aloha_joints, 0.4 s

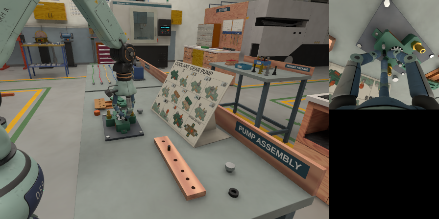R joints -30 21 115 -6 37 -66, 364 221 77, 0 0 -100, -18 98 0, 18, tips 0 -17 147, 14 8 146, -15 9 147. Torso joints 274. Base. Camera 263 -536 409, 32 87 -38, 94 -33 2
[-0.526, 0.370, 2.003, -0.106, 0.653, -1.150, 0.13, 0.000, -0.017, 0.147, 0.014, 0.008, 0.146, -0.015, 0.009, 0.147, 0.274, 0.000, 0.000, 0.000]

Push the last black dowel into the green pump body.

[-0.528, 0.322, 1.990, -0.098, 0.714, -1.154, 0.14, 0.000, -0.017, 0.147, 0.014, 0.009, 0.146, -0.015, 0.009, 0.147, 0.274, 0.000, 0.000, 0.000]
